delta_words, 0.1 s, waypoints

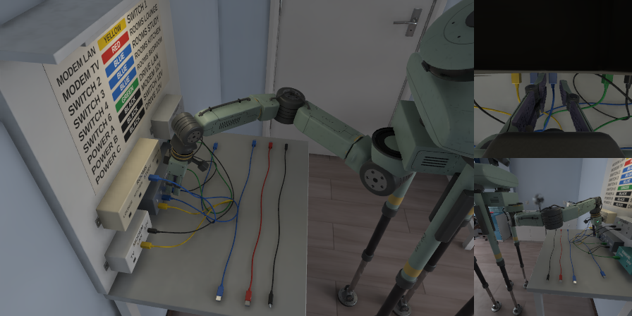R -201 802 764, -26 96 5, 16 0 99, 24. Base. Camera 894, 0 67 75, 100 0 0

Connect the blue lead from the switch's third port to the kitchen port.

R right 34 up 32 near 4 tipaway 0 B500500500
